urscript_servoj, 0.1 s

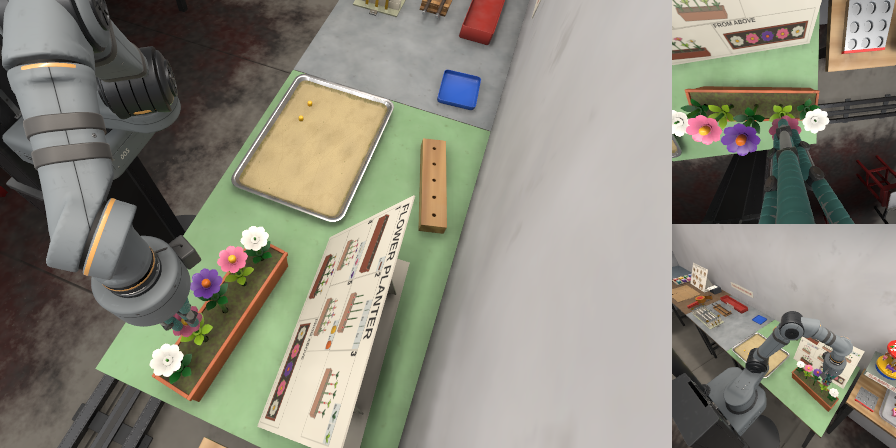R joints -14 67 26 96 -18 68 -109, 437 -264 207, 0 0 -100, 60 -80 0, 13. Torso joints 778. Base. Camera 715 -353 871, -15 45 -88, 93 37 3
servoj([-0.2361, 1.1684, 0.4624, 1.6703, -0.3208, 1.1863, -1.9046])
rq_move(228)
set_torso([0.778])
set_base([0.000, 0.000, 0.0000])

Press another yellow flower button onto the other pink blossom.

servoj([-0.2389, 1.1717, 0.4677, 1.6749, -0.3170, 1.1743, -1.9012])
rq_move(238)
